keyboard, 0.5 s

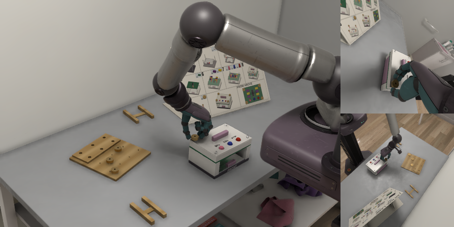R 106 779 1247, -1 100 0, 94 1 35, 26, tips 15 26 124, 24 68 126, 6 67 125, -9 41 62, -22 40 55. Base. Camera 891, 2 49 87, 100 -3 0

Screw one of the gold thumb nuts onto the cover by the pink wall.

> f1 q53 x8 thumb 1 2 0 index 1 -5 0 middle 1 -3 0 ring 0 0 3 little 0 0 3
